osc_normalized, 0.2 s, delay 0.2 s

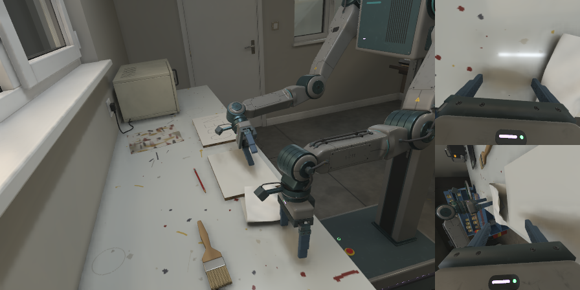R 693 90 78, 0 87 -50, 0 -50 -87, 76. L 706 424 23, 7 7 -99, -8 -99 -8, 108. Camera 949 892 565, -15 -88 -45, -97 22 -11

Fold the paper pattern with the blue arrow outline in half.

[0.000, 0.000, 0.000, 0.000, 0.000, 0.000, -0.38, -0.048, -0.027, 0.001, 0.002, 0.001, 0.007, -0.97]
